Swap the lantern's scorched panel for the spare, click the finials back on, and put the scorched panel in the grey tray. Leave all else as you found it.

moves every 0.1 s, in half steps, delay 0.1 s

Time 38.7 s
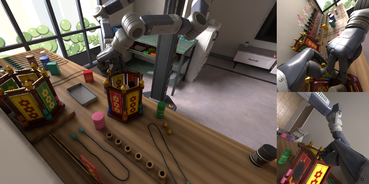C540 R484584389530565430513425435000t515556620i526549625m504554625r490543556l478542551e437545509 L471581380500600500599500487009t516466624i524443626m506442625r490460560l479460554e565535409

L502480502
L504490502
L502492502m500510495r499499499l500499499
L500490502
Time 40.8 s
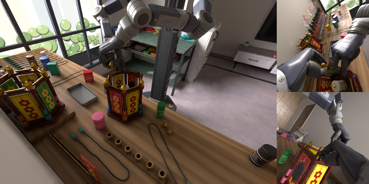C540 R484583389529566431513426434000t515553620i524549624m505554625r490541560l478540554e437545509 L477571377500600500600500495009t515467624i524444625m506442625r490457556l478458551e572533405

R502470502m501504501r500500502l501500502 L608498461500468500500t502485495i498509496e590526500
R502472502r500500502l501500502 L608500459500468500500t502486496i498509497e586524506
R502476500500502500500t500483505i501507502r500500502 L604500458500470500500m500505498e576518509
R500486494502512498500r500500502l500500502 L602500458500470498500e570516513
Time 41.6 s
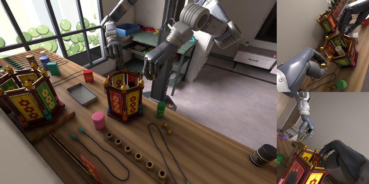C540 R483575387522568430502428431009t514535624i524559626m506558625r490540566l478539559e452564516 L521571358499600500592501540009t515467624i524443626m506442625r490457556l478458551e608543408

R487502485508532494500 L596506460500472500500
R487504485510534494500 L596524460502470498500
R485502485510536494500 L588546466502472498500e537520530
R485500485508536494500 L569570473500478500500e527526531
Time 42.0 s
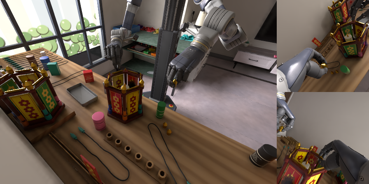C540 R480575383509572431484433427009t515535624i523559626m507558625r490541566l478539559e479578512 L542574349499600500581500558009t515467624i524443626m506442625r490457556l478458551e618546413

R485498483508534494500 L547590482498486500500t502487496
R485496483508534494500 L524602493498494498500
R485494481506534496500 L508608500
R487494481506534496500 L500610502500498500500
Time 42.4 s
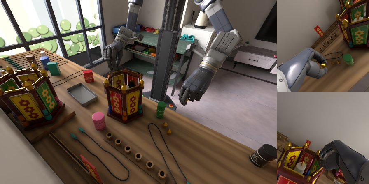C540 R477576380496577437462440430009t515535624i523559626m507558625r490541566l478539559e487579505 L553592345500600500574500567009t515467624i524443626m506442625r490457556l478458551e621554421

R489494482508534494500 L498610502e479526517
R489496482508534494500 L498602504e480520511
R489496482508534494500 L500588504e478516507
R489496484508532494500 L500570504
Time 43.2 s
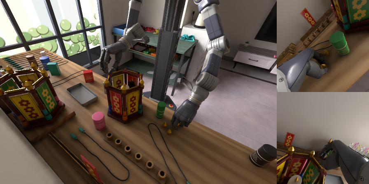C540 R472575372475585453430451448009t515535624i523559626m507558625r490541566l478539559e489571484 L553629345499600501573500568009t515467624i524443626m506442625r490457556l478458551e613562426

hold
hold
hold
R498500502
R496500504
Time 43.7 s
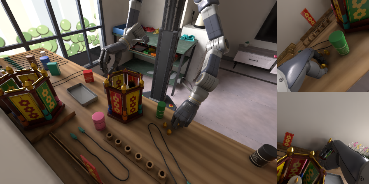C540 R472575372475585453429451449009t515535624i523559626m507558625r490541566l478539559e489571484 L553629345499600500573500568009t515467624i524443626m506442625r490457556l478458551e613563426

hold
hold
hold
Rt500504500i500494500m500495500 Lt501493498i499505498m500502499
Lt499500500i500501500m500501500
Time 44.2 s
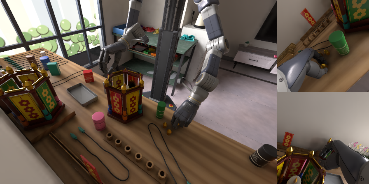C540 R471575372475585453429451449008t515535624i523559626m507558625r490541566l478539559e489571484 L553629345499600500573500568010t515467624i524443626m506442625r490457556l478458551e613563426

Rt500504500i500493499m500495500 Lt500501500i500498500m500498500
Rt500504500m500496500 Lt500502500i500497500m500497500
Rt500504500 Lt501503500i500496500m500496500
R500498502t501500500 Lt500508500i500489500m500492500r500501502l500501501
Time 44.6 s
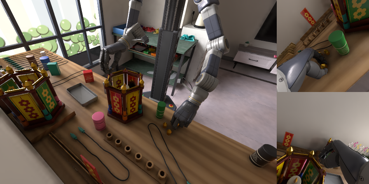C540 R471575372475585453429451449000t515540624i524551625m507552626r490541566l478539559e489571484 L553630345499600500573500568014t515469624i524441626m506439625r490457556l478458551e613563426

Rt501505498i499497499m499496498r500500499 Lt500515500i501482499m500487500r500504503l501503503
Rt501510496i499494498m499494497r500500497l501501498 Lt500515500i500482499m500490500r500502506l501502505
Rt501514495i498493498m499493497 Lt500512499i499491499r500501504
Rt501505499i499497500m500497499r500500497l501501497 Lt500508499i499501500r500500503l500500502
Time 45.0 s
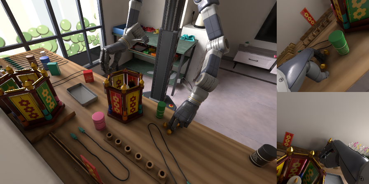C540 R471575372475585453429451449000t515542624i524550625m506550625r490541564l479540558e489571484 L553630345500600501573500568043t515482624i524423625m506427625r490460560l479461555e613563426

Rt500502500i500499500m500499500r500500497 L498484502t500500501i500503501r500500505l500500504
Rt501503499i500498499m500499499r500500497l500500498 L498458502t500498501i500500501
Rr500501498l500500498 L500430502t500491500i500500501m500502500r500500502
Rl500500499 L502408502t501486498i500503499m500505499r500499498l501499498e524480489
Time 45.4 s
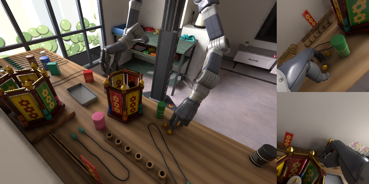C540 R471575372475585453429451449000t515541624i524550625m506550625r490541561l479540555e489571484 L553624345499600500573500568045t515485624i524424625m506427625r490460565l478461559e614562426

Rt500504499 L500396502t500499500i500501500m500500501r500500501l501500500e525474481
L498392502t500497500i500505500m500501500r500500501e521472479
L490394504500502500500t499503501i500501500m500497501e513468473
L476396505500506500500m500498500l500500501
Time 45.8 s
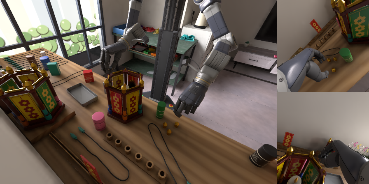C540 R471575372475585453429451449000t515541624i524550625m506550625r490541560l479540554e489571484 L553602345499600500573500568035t515478624i524428625m506429625r490460566l479461559e620558424

L458404510500508500500
L437418513500512500500t500501500
L419436517500514500500
L407454518500516500500
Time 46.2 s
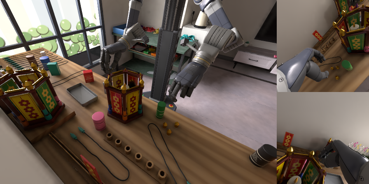C540 R471575372475585453429451449000t515541624i524550625m506550625r490541560l479540554e489571484 L543583347500600500578500562037t515479624i524427625m506427625r490460566l479461560e618550416

L399468518500518500500e444466460
L397476520500520500500e438464461
L397480520500520500500
L397482520500520500500
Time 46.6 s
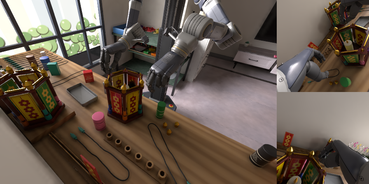C540 R471575372475585453429451449000t515541624i524550625m506550625r490541560l479540554e489571484 L521577350500600500586500551038t515480624i524427625m506427625r490460566l479461560e607543408

L397482520500518500500
Rr500500501 L395480522500518502500
L397480522498518502500
L397480520498520500500
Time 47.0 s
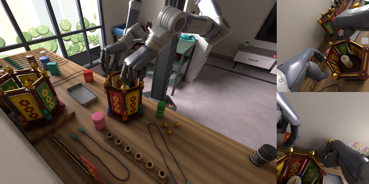C540 R471575372475585453429451449000t515541624i524550625m506550625r490541560l479540554e489571484 L498573354500600501592500538038t515480624i524427625m506427625r490460566l479461560e589537404

L399482520498520500500e404454504
L399484520500518502500e397450514
L419496515500514502500
L451518512498508500500
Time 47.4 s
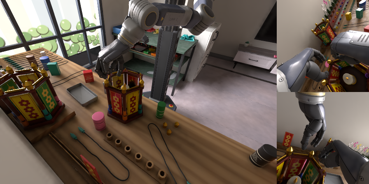C540 R471575372475585453429451449000t515541624i524550625m506550625r490541561l479540554e489571484 L476570358500600501597500525038t515480624i524427625m506427625r490460566l479461560e568528405

L482526507498504500500
L498514504
hold
hold
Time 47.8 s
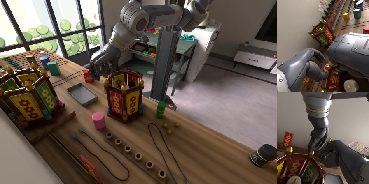C540 R471575372476585453429451449000t515541624i524550625m506550625r490541561l479540554e489571484 L471573359500600500598500521038t515480624i524427625m506427625r490460566l479461560e560526408

hold
hold
hold
L502496504
hold
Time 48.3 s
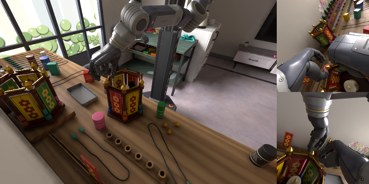C540 R471575372476585453429451449000t515541624i524550625m506550625r490541561l479540554e489571484 L471574359500600500598500522038t515480624i524427625m506427625r490460566l479461560e560526408

hold
hold
R500516502 L502524504t500495500i500504500m500505500
R502532504 L502546504
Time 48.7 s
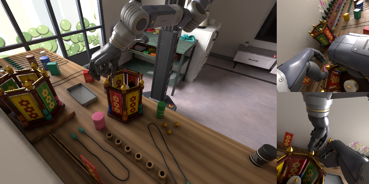C540 R471576372476585453429451449000t515541624i524550625m506550625r490541561l479540554e489571484 L471574359500600500598500522037t515479624i524427625m506427625r490460566l479461560e560526408

R502532504 L504542504t500495500i500504500m500505500
R500524502 L502520502t500496500i500504500m500505500
R500524502t501507497i499496498m500496498l500500501 L502508502t500496500i500504500m500505500
R500528502t502515494i497491497m499491496r500500499l501500500 Lt500496500i500504500m500505500
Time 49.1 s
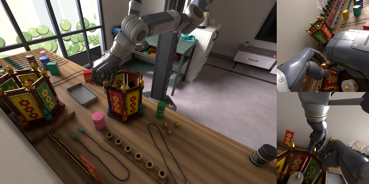C540 R471581372475584452430450449000t515544623i524551626m506551625r490541561l479540554e489572486 L472581359500600500598500522025t515473624i524433625m506434625r490460566l479461560e559529409

R498530500t503521490i496487494m498487493r499501498l500501499 Lt500496500i500504500m500505500
R496530498t502519491r500500497l500501498 Lt500496500i500504500m500505500
Rt501515493i495486494r500501497l500501498 L500500500t500496500i500504500m500505500
Rt500510496i495489496m497490495r500501498 Lt500501500i500504500m500501500
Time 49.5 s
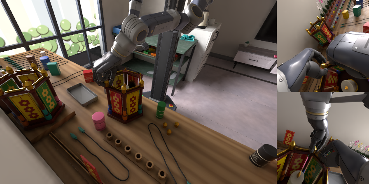C540 R471582372475584451430450450000t517549621i526552626m509551625r490542559l478541553e489572486 L472581359500600500598500522015t515469625i524438625m506440626r490460566l479461560e558529409

Li500504500m500500499
Ri497486495 Lt500499499m500502499
Rm497490495 Lt501489497i499503499m500507498r500500499l500500499
Lt502479494i498507497m500511496r500500497l500500497
L500494500t502474490i498511495m499513493
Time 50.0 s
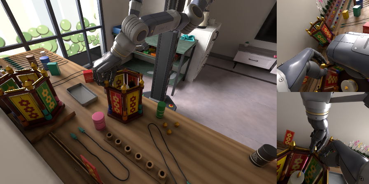C540 R471582372475584451430450450000t517550621i525554627m508551626r490543557l478541552e489572486 L472581359500600500598500522012t515468624i524442625m506440626r490460566l479461559e559529409

Rt500510495m498489494 L500490500r500500497l501499497
Rt500511495i495485494 L500486500t502476491m499514493r500500497
Rt500512494m497488494 L500482500l501499498
Rt500513494i495484494 L500478500r500500497l500500498
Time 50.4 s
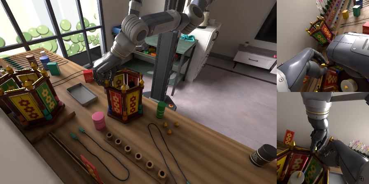C540 R471582372475584451430450450000t518551621i525554627m508551625r490543557l478541552e489572486 L472581359501600500598499522009t516466624i524443624m506441625r490460562l479460556e559529409

Rt501513493i495483493m499488493l500500499 L502488500
Rt502508496i496486495m503492496 L502492502t500483494i499505498m499511495r500499497l500500498
R500520506t502503499i496491496m503495498 L500490502t500484494l500499498
Rt500497501i497493497m501497499r500499501l501499501 L502486502m500511495
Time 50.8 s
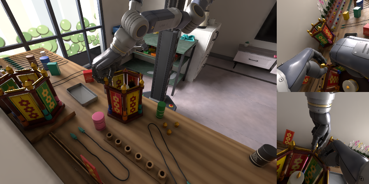C540 R471583372475584451430450450000t516552620i526552626m505548624r490543557l478541552e489572486 L472577359500600500598500522009t516466624i524443624m506441625r490459559l479460553e559528409

Rt499496502i497494498m500498500r500499503l501499503 L502484502r499499498l500499499
Ri497493498r500499503
Rr500499503l500499503 L502496502t499482494r500499499l500499499
Rm500498499
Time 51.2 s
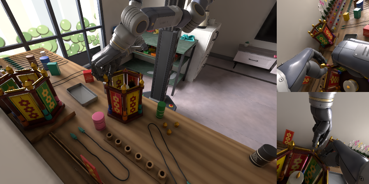C540 R471582372475584451430450450000t517552621i525553626m506548625r490542560l479540554e489572486 L472575359500600500598500522009t516466624i524443624m506441625r490458556l478459552e560527408

Lt500481493m499512494r500499500
L502500500
Lt500480493m499513494
R504516502t499495502i497493498m500499500r500500501 L502486502t500482494i499504499m500511495
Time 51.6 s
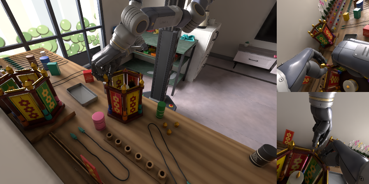C540 R471583372475584451430450450000t517552621i525553627m506548625r490541561l478539556e489572486 L472575359500600500598500522009t515466624i524443624m506440625r490457556l478458551e560527408

R504508504t499490503i498498499m500503500r500500502l501500502 L502462502t500484494
R504500504t498485504i499503499m500508501r500499503l500500503 L522456491500492500500t499485495i499504499m500510496
R504490502502500500500t498483504i500504499m500510501r500499503 L557472478500482500500t499486496i499504499e559506476
R504480502i499504499r500500502l500500502 L587494468500476500500t499486495e585520476
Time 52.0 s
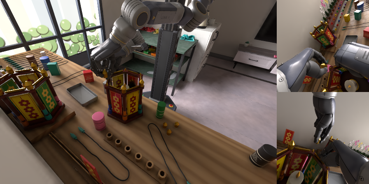C540 R471582372475584452429451449000t517551621i525555627m506549624r490540563l479539558e489572486 L473569358500600500597500524010t515466624i524443625m507440626r490457556l478458551e562525407

R504472502i499502499r500500502 L600508464500474502500m499512495e585528482
R502474504t499491502 L600514462500472500500i499503499e578528491
R500474502t500497501 L596518462502472500500e570524497
R502480494500492500500 L592518464502472500500
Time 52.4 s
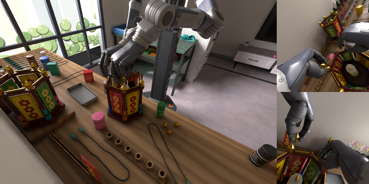C540 R471578372475584453430451449008t515535625i524558625m506558626r490540566l479539559e489572485 L493570350500600500591501542010t515466624i524443625m507440626r490457556l478458551e581531402

R507488480500480500500t500501500 L594518464500472498500t500487496m499511495
R509496470500470500500 L596516462500472498500
R514498465500464500500 L596518462500472500500
R514498463500462500500 L594518464500472500500e552514510
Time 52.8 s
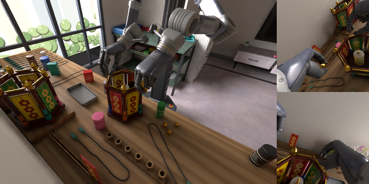C540 R473575368482585450437451440009t515535625i524558625m506559626r490540566l479539559e487571484 L513574341500600500580500561010t515466624i524443625m506440626r490457556l478458551e595536403

R514498463498462500500e467486487 L594520464500472500500e548508510
R514498465498462500500 L590530464500474498500
R511498468500466500500 L583544468500476498500
R507498478500476500500 L571560471500478500500
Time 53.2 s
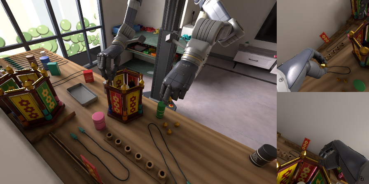C540 R477575359496585447456451425009t515535625i524558625m506559626r490540566l479539559e481568482 L534579332499600500565500576010t515466624i524443625m506440626r490457556l478458551e606540406

L557576478498482500500
L539590488498488498500
L520598495e485526513
R500500504 L506600500500498500500e478522509
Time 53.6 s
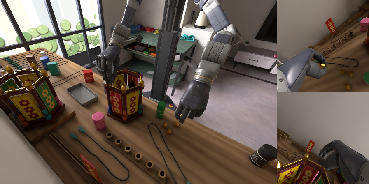C540 R478575356502585447465451420009t515535625i524558625m506559626r490540566l479539559e478566480 L547596326500600500554500584010t515466624i524443625m506440626r490457556l478458551e609546410

L502602502e468520509
L498594504e462518506
L498578502e460510502
L500562504
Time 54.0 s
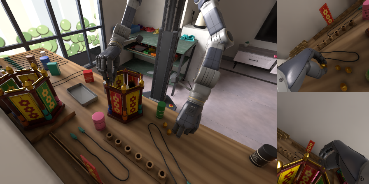C540 R478575356502585447464451421009t515535625i524558625m506559626r490540566l479539559e478566480 L547618326500600501554499584010t515466624i524443625m506440626r490457556l478458551e603551412

L500548504i499502499m500511494
L500532504
L500512504
L500500504
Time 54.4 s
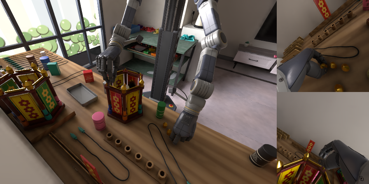C540 R478575356502585447464451420009t515535625i524558625m506559626r490540566l479539559e478566480 L547629326500600501554500584010t515467624i523443625m506440625r490457556l478458551e597552413

hold
hold
Rt500507499i500495500m500495499 Lt500493498i500501500m500505498
Lt500499500i500499500m500500501
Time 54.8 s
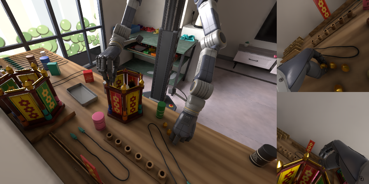C540 R478575356502585447464451420008t515535625i524558625m506558626r490540566l479539559e478566480 L547629326500600500554500584010t515467624i523443624m507440625r490457556l478458551e596552413

Rt500506500i500495500m500495500 Lt500502500i500498500m500499500
Rt500503500i500496500m500496500 Lt500503500i500497500m500498500
Ri499498500m500499500 Lt500504500i500496500m500496499
Rt501507497i499496498m500497498r500501498l500500499 Lt500507500i500492501m500492500r500501502l500501501
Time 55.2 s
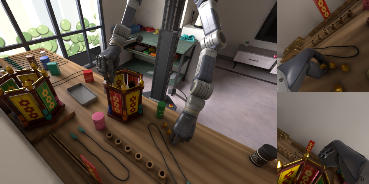C540 R478575356502585447464451420000t515542625i524552626m506552625r490540566l479539559e478566480 L547630326500600500554500584015t515470624i524440625m507438625r490457556l478458551e596552413

Rt502513495i498494497m500495497r500500497l501500497 Lt500512500i500488501m500489500r500501504l501502505
Rt501511496i499495498r500500497 Lt500512500l500501503
Rt501503500i499498500m500499500r500500497l501501497 Lt500505500r500501506l501502503
Rr500500497l500500498 Lt500499500i500498500l501502503
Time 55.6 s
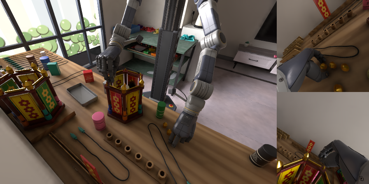C540 R478575356502585447464451420000t515544624i524551625m506552624r490540563l479539557e478566480 L547630326500600501554500584039t515481624i524428626m507427625r490458560l478460555e596552413

Rt501503499l500500498 Lt500498500r500501505
Rr499501498l500500499 Lr500500502l500500502
Ri500497499m500498499 Lr500500502l500500502
hold
Rr500501500
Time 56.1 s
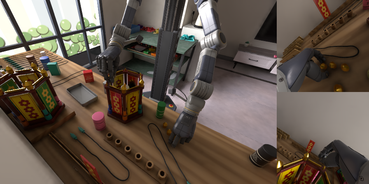C540 R478575356502585447464451420000t515543624i524551626m506552625r490541560l479540555e478566480 L547630326500600501554500584038t515480624i524427626m507427625r490460566l479461559e596552413

Ll500499501
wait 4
L500484504
L500462502
L494438506
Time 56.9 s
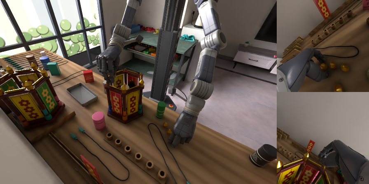C540 R478575356502585447464451420000t515543624i524551626m506552625r490541560l479540555e478566480 L547629326500600501554500584038t515480624i524427626m507427625r490460566l479461560e597552413

L482420511500498500500
L463416518
L441426528500498500500
R498500502500500498500 L427436531500496500500e487482485
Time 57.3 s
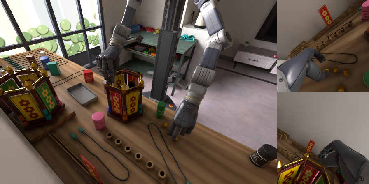C540 R478575356502585447464451420000t515543624i524551626m506552625r490541560l479540555e478566480 L543614328500600500553500585038t515480624i524427626m507427625r490460566l479461560e603551412

L421442533e477478481
L423442533500498500500
L422440535500496500500
L422440535
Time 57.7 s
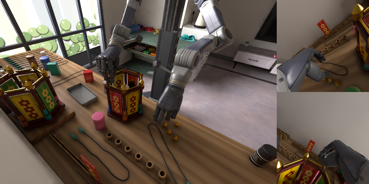C540 R478576356502585447464451420000t515543624i524551626m506552625r490541560l479540555e478566480 L527601334500600500551500586038t515480624i524427626m507427625r490460566l479461560e600548409

L422440535500498500500
L423442533500496500500
L423442533500496500500e445462484
L425442533
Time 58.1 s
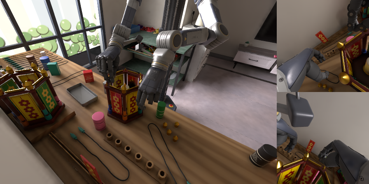C540 R478575356502585447464451420000t515543624i524551626m506552625r490541560l479540555e478566480 L510588341500600500548500588038t515480624i524427626m507427625r490460566l479461560e590543406

L427442533500498500500
L435450529500496500500
L451462522
L471476513
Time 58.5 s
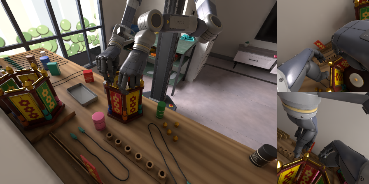C540 R478575356502585447464451420000t515543624i524551626m506552625r490541560l479540555e478565480 L494576348500600500546500589038t515480624i524427626m507427625r490460566l479461560e578535404

L490488508
hold
hold
hold
